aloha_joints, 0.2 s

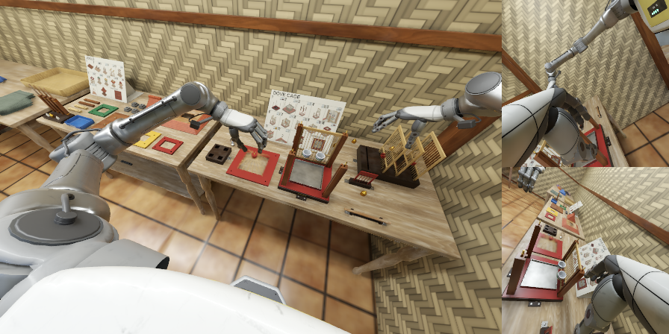R joints 72 64 -66 76 116 -56 -40, 754 -322 328, 4 7 -100, 52 85 8, 104, tips 9 -10 133, 25 109 136, 6 113 136, -11 113 132. L joints 39 61 -27 121 110 -62 -36, 533 154 328, 1 -35 -94, -2 94 -35, 44, tips 14 -20 134, 25 -81 136, 6 -81 135, -11 -82 131. Torso joints 821. Base. Camera 127 27 735, 61 20 -77, 31 -95 0
[0.674, 1.059, -0.476, 2.104, 1.918, -1.075, -0.633, 0.43, 0.014, -0.020, 0.134, 0.025, -0.081, 0.136, 0.006, -0.081, 0.135, -0.011, -0.082, 0.131, 1.260, 1.121, -1.145, 1.329, 2.024, -0.970, -0.691, 1.00, 0.009, -0.010, 0.133, 0.025, 0.109, 0.136, 0.006, 0.113, 0.136, -0.011, 0.113, 0.132, 0.821, 0.000, 0.000, 0.000]

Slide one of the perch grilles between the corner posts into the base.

[0.671, 1.062, -0.474, 2.104, 1.921, -1.075, -0.635, 0.43, 0.014, -0.021, 0.134, 0.025, -0.080, 0.135, 0.006, -0.081, 0.136, -0.011, -0.082, 0.131, 1.262, 1.122, -1.146, 1.335, 2.022, -0.968, -0.686, 1.00, 0.009, -0.011, 0.133, 0.025, 0.112, 0.135, 0.006, 0.113, 0.136, -0.011, 0.113, 0.131, 0.821, 0.026, -0.043, 0.041]
